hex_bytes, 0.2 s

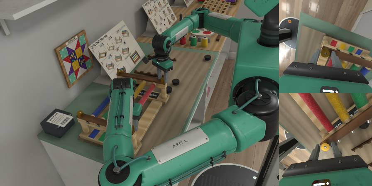R 51 702 1007, 0 100 0, -59 0 81, 41. L -111 701 675, 0 100 0, -96 0 29, 41. Base. Camera 1677, -6 61 79, 99 10 0

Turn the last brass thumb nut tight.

7FB8057FC80580079AA077F98027FE8018007B2A0B800800800
